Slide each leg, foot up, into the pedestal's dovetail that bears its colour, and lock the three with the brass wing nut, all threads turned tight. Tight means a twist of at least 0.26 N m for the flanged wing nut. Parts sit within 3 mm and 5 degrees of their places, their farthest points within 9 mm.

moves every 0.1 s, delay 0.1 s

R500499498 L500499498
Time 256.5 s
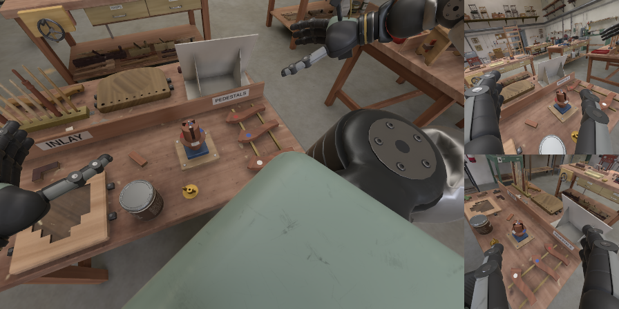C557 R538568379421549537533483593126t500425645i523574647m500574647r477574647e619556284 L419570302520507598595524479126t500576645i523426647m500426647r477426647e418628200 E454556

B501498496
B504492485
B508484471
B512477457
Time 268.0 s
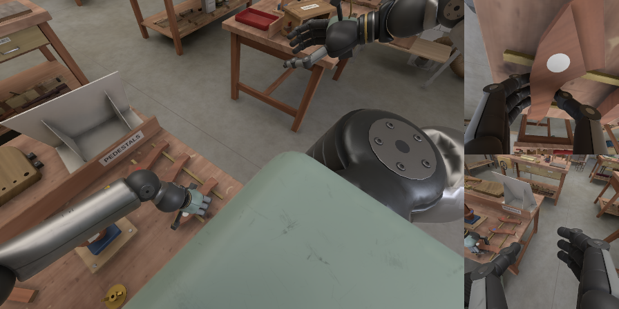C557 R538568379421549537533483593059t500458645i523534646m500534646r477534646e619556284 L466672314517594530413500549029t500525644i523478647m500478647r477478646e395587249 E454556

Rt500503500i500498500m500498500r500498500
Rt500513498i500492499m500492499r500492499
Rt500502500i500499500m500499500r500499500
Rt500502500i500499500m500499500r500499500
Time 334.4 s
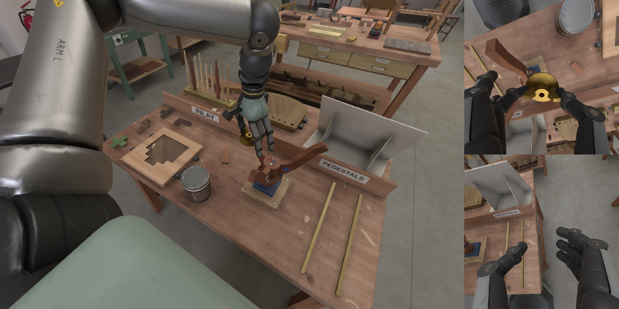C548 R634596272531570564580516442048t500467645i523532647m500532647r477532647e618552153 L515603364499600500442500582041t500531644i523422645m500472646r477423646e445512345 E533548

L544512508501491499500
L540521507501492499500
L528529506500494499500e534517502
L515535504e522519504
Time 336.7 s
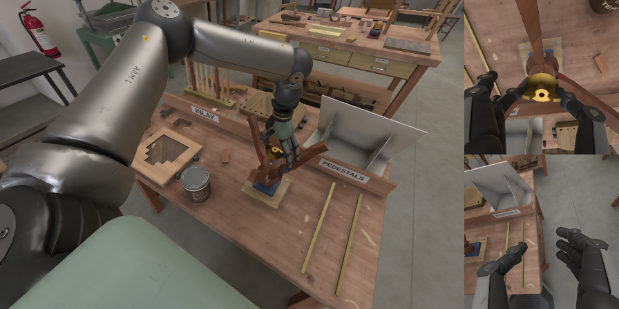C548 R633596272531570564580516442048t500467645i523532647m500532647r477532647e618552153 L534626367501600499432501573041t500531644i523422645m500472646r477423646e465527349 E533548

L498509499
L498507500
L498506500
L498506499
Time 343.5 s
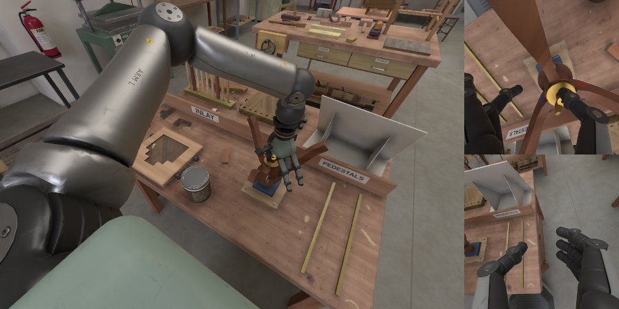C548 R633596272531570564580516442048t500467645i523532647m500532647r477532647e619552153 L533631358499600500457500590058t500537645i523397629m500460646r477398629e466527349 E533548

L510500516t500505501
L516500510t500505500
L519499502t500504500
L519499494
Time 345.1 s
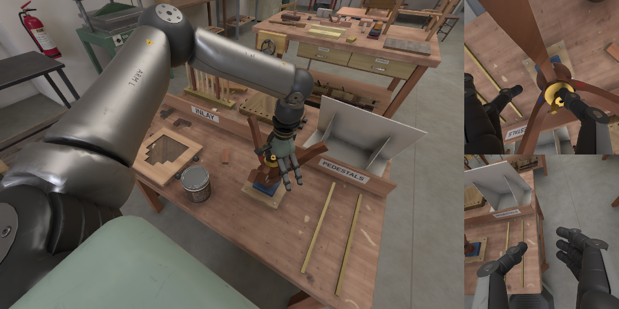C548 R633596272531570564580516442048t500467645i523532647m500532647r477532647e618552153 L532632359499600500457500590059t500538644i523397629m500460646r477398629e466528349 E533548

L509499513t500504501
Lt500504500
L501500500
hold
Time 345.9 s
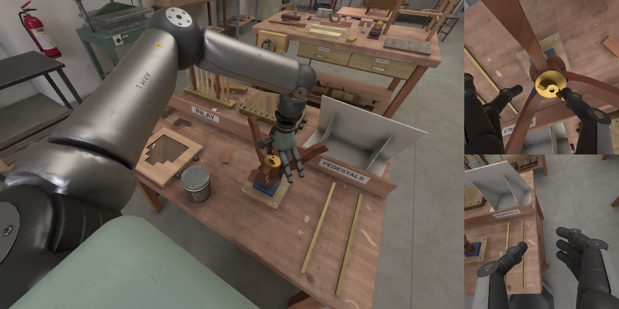C548 R634596272532570564580516442048t500467645i523532647m500532647r477532647e619552153 L537632364499600500456500590065t500543645i523397629m500460646r477398629e472529347 E533548

L519499491500500499500t500499500e519500494
L513499485t500498500
L505499481t500497500
L497499480t500496500
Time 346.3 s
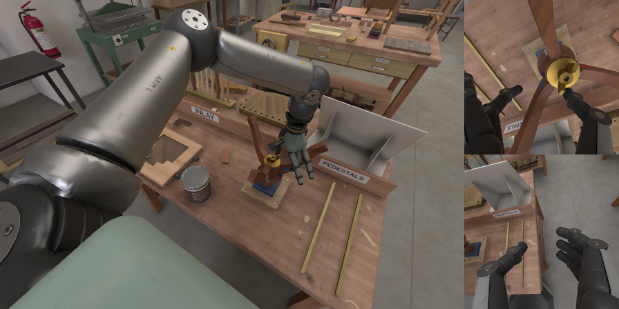C548 R633596272531570564580516442048t500467645i523532647m500532647r477532647e618552153 L544632359499600500456500590066t500544645i523397629m500460646r477398629e476528346 E533548

L490500481t500495500
L484500486
L479500493t500496500
L478500501
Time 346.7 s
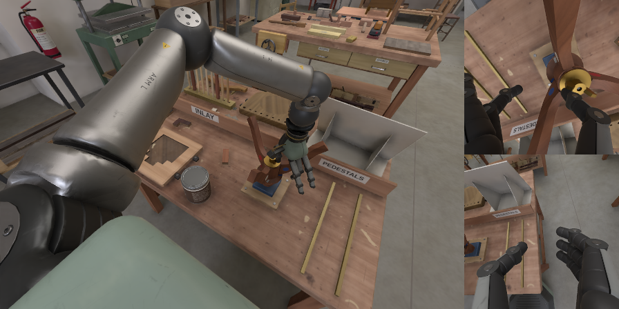C548 R633596272531570564580516442048t500467645i523532647m500532647r477532647e618552153 L540632353500600500457500590062t500541645i523397629m500460646r477398629e470528347 E533548

L480500508
L485500514
L491500519t500502500
L499500520t500504500
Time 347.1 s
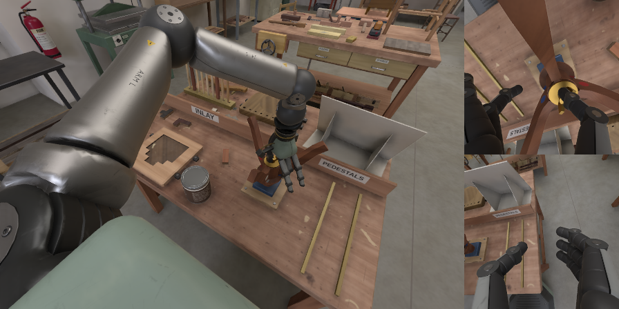C548 R633596272531570564580516442048t500467645i523532647m500532647r477532647e618552153 L534632356500600500457500590059t500537645i523397629m500460646r477398629e466528349 E533548

L507500518t500505500
L509499513t500506500
L505499506
Lt500503500
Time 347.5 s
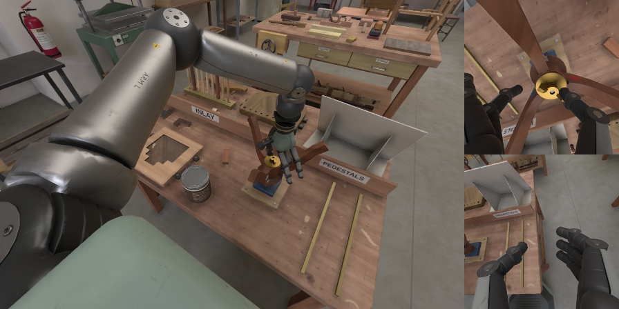C548 R634596272531570564580516442048t500467645i523532647m500532647r477532647e618552153 L536632363499600499456500590063t500541645i523397629m500460646r477398629e469529348 E533548

Lt500502500
hold
hold
hold
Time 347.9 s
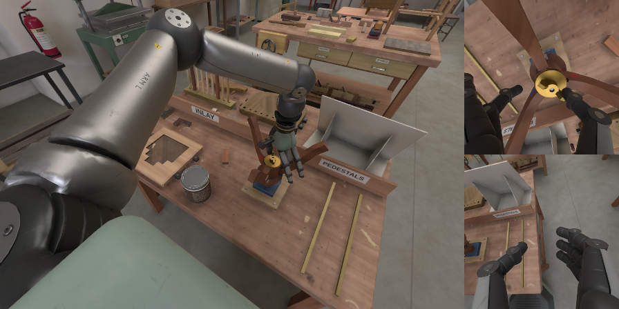C548 R633596272531570564580516442048t500467645i523532647m500532647r477532647e618552153 L536632363499600500456500590065t500543645i523397629m500460646r477398629e469529348 E533548

L500499500t500499500
L500499500
hold
Lt500498500
hold
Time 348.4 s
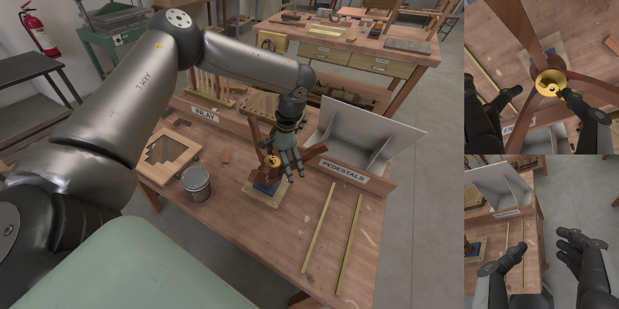C548 R633596272531570564580516442048t500467645i523532647m500532647r477532647e618552153 L536632363499600500456500590065t500543645i523397629m500460646r477398629e469529348 E533548

L500500500
L507500500500500500500t500497500
L513499499
L516499495e519499494
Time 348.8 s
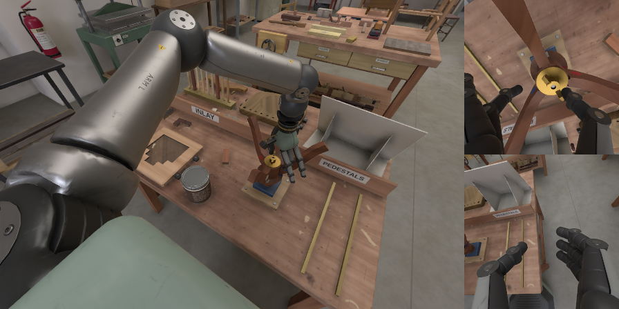C548 R634596272532570564580516442048t500467645i523532647m500532647r477532647e619552153 L539632364499600500456500590064t500542645i523397629m500460646r477398629e471529348 E533548

L515499489500500500500
L510499484t500497500
L504499481
L496500481
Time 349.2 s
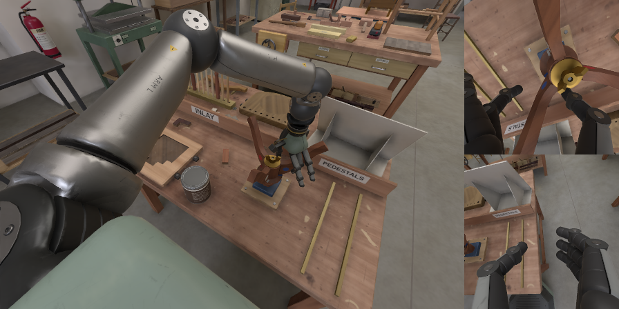C548 R633596272531570564580516442048t500467645i523532647m500532647r477532647e618552153 L544632358499600500456500590064t500542645i523397629m500460646r477398629e476529346 E533548

L489500482
L483500487t500497500
L480499494
L480499501
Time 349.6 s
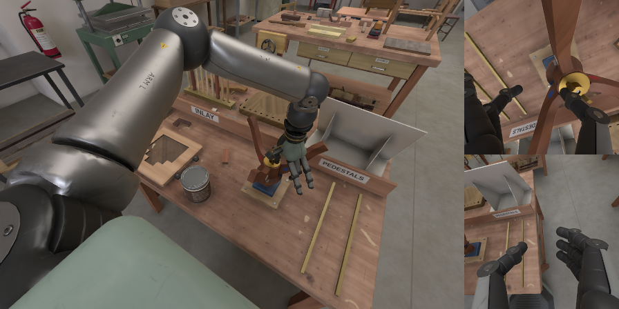C548 R633596272531570564580516442048t500467645i523532647m500532647r477532647e618552153 L539632352499600500456500590061t500540645i523397629m500460646r477398629e472528347 E533548

L481500507
L484501513t500501500
L490500517t500503500
L498500519t500504500
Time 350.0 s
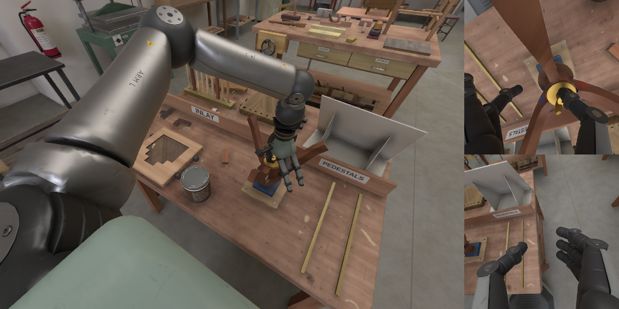C548 R633596272531570564580516442048t500467645i523532647m500532647r477532647e618552153 L533632357499600500456500590059t500537645i523397629m500460646r477398629e466528349 E533548

L505500519t500505500
L511499514t500506500
L515499509
L516499503t500504500
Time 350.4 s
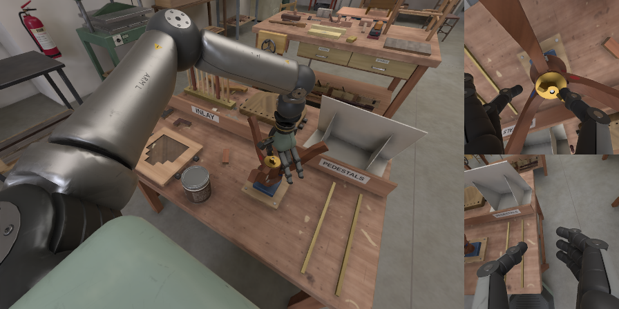C548 R634596272531570564580516442048t500467645i523532647m500532647r477532647e619552153 L537632364499600499456500590064t500542645i523397629m500460646r477398629e471530348 E533548

L513499498e516499495
L512499495t500499500
L511498492
L511498489t500493500
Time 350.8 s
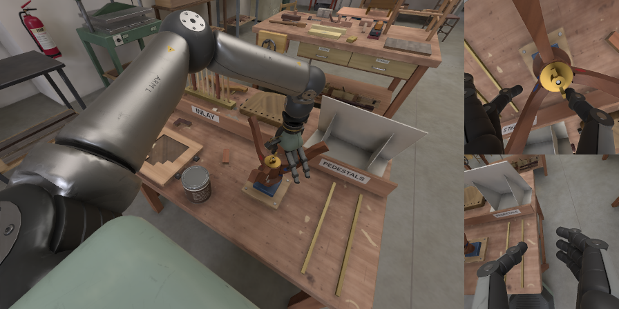C548 R634596272532570564580516442048t500467645i523532647m500532647r477532647e619552153 L542632363498600500455500589071t500550645i523397629m500460646r477398629e476529346 E533548

L510499488t500490500
L508498489t500486500
Lt500483500
Lt500480500
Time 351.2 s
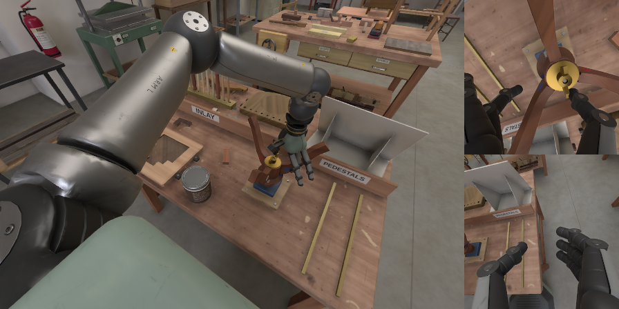C548 R634596272532570564580516442048t500467645i523532647m500532647r477532647e619552152 L543632360498600500454499589075t500553644i523397629m500460646r477398629e477529345 E533548

L505498493t500478499
Lt500475499
Lt500473498
Lt500471498
Lt500470497
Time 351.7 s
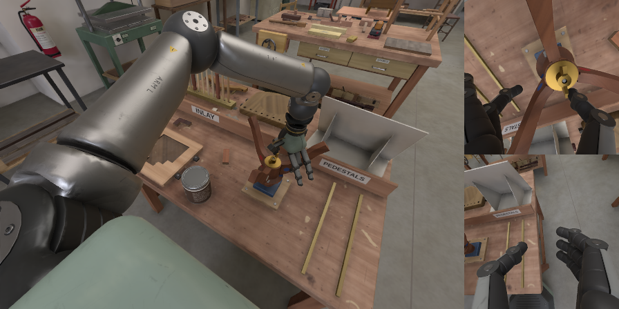C548 R634596272532570564580516442048t500467645i523532647m500532647r477532647e619552152 L543632361498600500454499589073t500551645i523397629m500460646r477398629e477529345 E533548

Lt500469497
Lt500468496
Lt500467495
Lt500466495
L508498488t500466494
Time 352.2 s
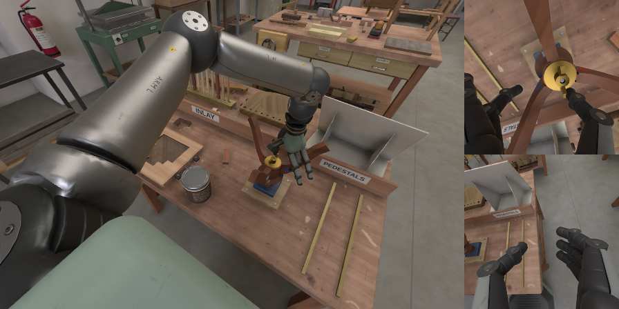C548 R634596271532570564580516442048t500467645i523532647m500532647r477532647e619552152 L542632361498600500454499589070t500548645i523397629m500460646r477398629e477529345 E533548

L509498487t500466494
L510498486t500465494
L511498484
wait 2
L511498484
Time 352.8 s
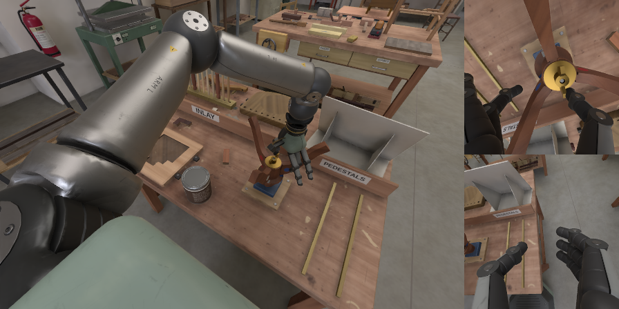C548 R634596271532570563580516442048t500467645i523532647m500532647r477532647e619552151 L543632361498600501454498589070t500548645i523397629m500460646r477398629e478529344 E533548

hold
hold
hold
hold
hold
Lt500464493
hold
hold
hold
hold
hold
hold
hold
hold
hold
hold
hold
hold
hold
Lt500463493
hold
hold
hold
hold
hold
hold
hold
hold
hold
hold
hold
hold
hold
hold
hold
hold
hold
hold
Lt500463492
hold
hold
hold
hold
hold
hold
hold
hold
Lt500462492
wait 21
Lt500462491
hold
hold
hold
hold
hold
hold
hold
Lt500462491
hold
hold
hold
L508497487
L504497490
